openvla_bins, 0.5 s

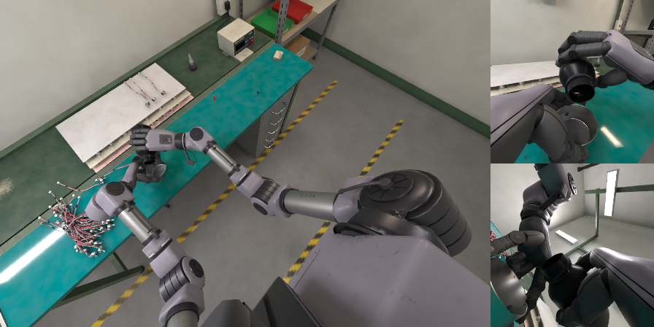R -386 -63 659, -86 2 52, -52 1 -86, 58, tips 15 9 124, 24 81 125, 5 83 125, -14 83 122, -36 83 110. L -360 28 704, 53 -3 84, 53 79 -31, 69, tips 15 -8 124, 25 -95 126, 5 -89 125, -12 -43 56, -28 -40 50. Base. Camera 740, 0 -36 -93

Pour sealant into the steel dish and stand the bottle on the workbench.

128 128 128 128 128 128 115 128 128 128 128 128 128 128 128 128 128 128 128 128 128 128 128 128 128 128 128 128 143 128 128 128 129 128 128 128 128 128 128 128 128 128 128 128 128 128 128
